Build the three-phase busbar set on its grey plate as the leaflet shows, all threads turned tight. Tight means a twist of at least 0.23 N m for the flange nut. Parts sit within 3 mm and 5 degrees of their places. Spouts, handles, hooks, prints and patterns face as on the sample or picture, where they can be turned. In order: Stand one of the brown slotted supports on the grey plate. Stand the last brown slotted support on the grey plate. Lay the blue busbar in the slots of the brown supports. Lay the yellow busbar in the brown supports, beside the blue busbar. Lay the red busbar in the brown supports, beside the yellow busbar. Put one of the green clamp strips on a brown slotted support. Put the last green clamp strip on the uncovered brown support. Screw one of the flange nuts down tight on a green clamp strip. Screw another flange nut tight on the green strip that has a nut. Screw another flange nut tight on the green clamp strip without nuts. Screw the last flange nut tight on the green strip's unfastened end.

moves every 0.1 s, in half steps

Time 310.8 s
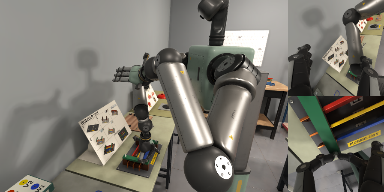C517 R502659449504600504566495575008t500486628i523592638m500512630r477594636e488544504 L485540434460536584588542523126t500576645i523426647m500426647r477426647e535563325

R503500499501600498500t500504499m500491496r500496503
R503500499500604500500i500496502m500490495r500495503
R502500501502604501500t500505498i500495503m500489495r500495503
R502500501502602501500i500494503m500488494r500496503
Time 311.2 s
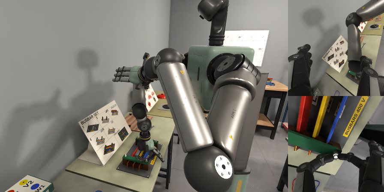C517 R502659449506600500600494508008t500486628i523587641m500512630r477589640e490551511 L485540434460536584588542523126t500576645i523426647m500426647r477426647e535563325

R502502501500604500500t500506497i500494503r500494503
R502502501500602500500i500494503e514528529
R502502501501602498500i500494503r500498501
R502502501501602498500r500496502
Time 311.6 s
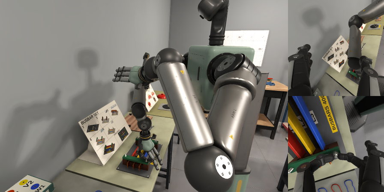C517 R502659449505600496578493437007t500486628i523580644m500511630r477585642e493557518 L485540434460536584588542523126t500576645i523426647m500426647r477426647e535563325

R502502501502604501500r500495502
R502502501502604501500r500496502e515528518
R501502503500602500500r500497501
R502502504500602500500r500498501
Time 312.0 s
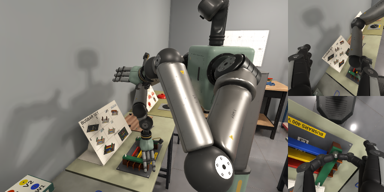C517 R502659449501600493512493401007t500486628i523578645m500511630r477580644e497564523 L485540434460536584588542523126t500576645i523426647m500426647r477426647e535563325

R502502504503604499500e515524506
R502502504502602501500e502504497
R502502504499602502500
R504502505495602504500e512520507
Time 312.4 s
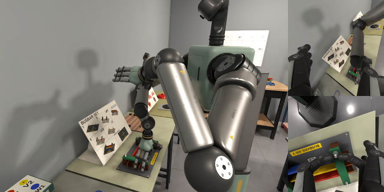C517 R501659449495600494440492421007t500486628i523578645m500511630r477578645e499567523 L485540434460536584588542523126t500576645i523426647m500426647r477426647e535563325

R504502505492604509500
R506502506492596514500t500504498m500492496
R505502503495570513500t500501500m500497499
R505502503498540508500t500499500m500500499
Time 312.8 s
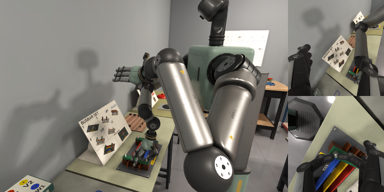C517 R501659449483598494406482470007t500486628i523578645m500512631r477578645e503573524 L485540434460536584588542523126t500576645i523426647m500426647r477426647e535563325

R505502503500504500500m500501500
R502500504501470494500t500498500m500501500e493486508
R501500503504434489500t500498500m500501500
R500500500508408486500t500496500m500503500e468452491
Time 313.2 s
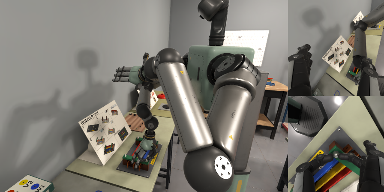C517 R501659450490599493419488442011t500485628i523578645m500514630r477578645e502571525 L485540434460536584588542523126t500576645i523426647m500426647r477426647e535563325

R500498500508396491500t500494500i500509495m500507500r500509495e463442481
R500498500505394496500t500495501i500514492m500508500r500515491
R500498500502394497500i500514492m500505500r500517490
R502498501498394499500i500513491m500501500r500516489
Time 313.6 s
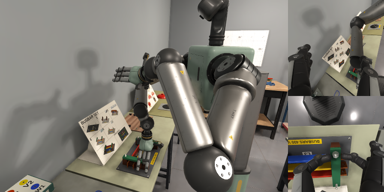C517 R501659449499600494484494402023t500480629i523591638m500520630r477593637e496561521 L485540434460536584588542523126t500576645i523426647m500426647r477426647e535563325

R502498501498394499500i500511492r500511492
R502498501498396499500i500509493r500507494
R500498500497396501500r500504497
R502500501499394502500i500504497
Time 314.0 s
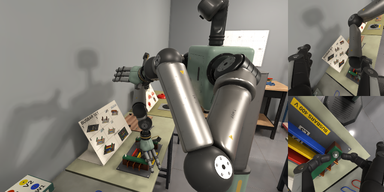C517 R502659449503600494558493419023t500479629i523601631m500519630r477602630e493556519 L485540434460536584588542523126t500576645i523426647m500426647r477426647e535563325

R502500501499394502500r500501499
R502498501498394499500e485466466
R503498502498396499500
R502498501499396502500t500502500m500498500r500501499
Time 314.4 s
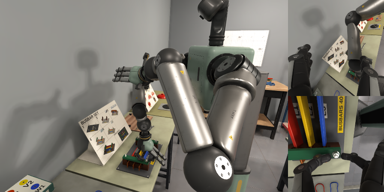C517 R502659449506600499599494485023t500479629i523603629m500519630r477602629e490549512 L485540434460536584588542523126t500576645i523426647m500426647r477426647e535563325

R503498502499396502500t500505500m500495500
R502498501498402499500e492466461
R502498501500428500500t500504500m500495500
R502498501500456500500t500503500m500495500
